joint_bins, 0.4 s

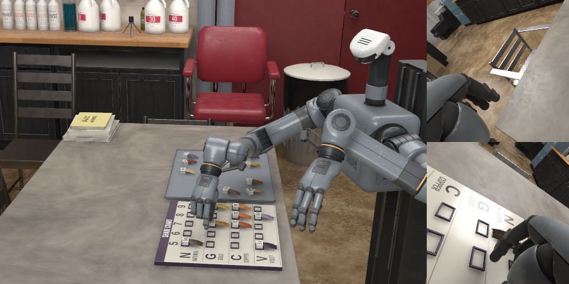R joints 52 28 -48 98 53 -67 9, 590 62 806, 2 2 -100, 56 83 3, 23, tips 16 19 123, 26 73 125, 6 44 75, -13 40 67. L joints -11 82 35 134 63 -104 72, 431 442 1004, 0 0 -100, -71 -70 0, 96, tips 17 13 122, 29 -106 123, 6 -107 125, -18 -107 121. Torso joints 508. Base. Camera 944 1600 1633, -22 -91 -34, -97 22 2

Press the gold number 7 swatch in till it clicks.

132 131 133 136 131 120 132 57 128 129 128 128 128 128 128 128 128 128 128 128 127 126 131 130 128 126 127 255 128 128 128 128 128 128 128 128 128 128 128 128 128 128 128 128
